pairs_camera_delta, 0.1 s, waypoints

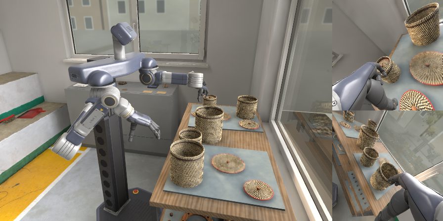R -99 116 990, 4 92 40, 96 -15 24, 96, tips 15 -12 123, 21 106 124, 4 106 125, -13 107 122, -28 104 102. L 295 -95 1817, 6 90 42, -75 32 -58, 43, tips 15 -4 123, 16 -81 114, 6 -43 74, -10 -40 66, -21 -40 59. Base. Camera 752, -1 -92 -39

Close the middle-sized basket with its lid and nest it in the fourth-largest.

R: position x=+0 y=+0 z=+0 rotation rx=+0.0 ry=+0.5 rz=+0.3 thumb thumb_x=+0 thumb_y=+0 thumb_z=+0 | L: position x=-21 y=+45 z=-9 rotation rx=-0.7 ry=+0.2 rz=-0.3 grip=-14 thumb thumb_x=+1 thumb_y=-12 thumb_z=-16 index index_x=+1 index_y=+10 index_z=-7 middle middle_x=+0 middle_y=+0 middle_z=-1 ring ring_x=+0 ring_y=+0 ring_z=+0 little little_x=+0 little_y=+0 little_z=-2 | base forward=+0 left=+0 turn_left=+0.0
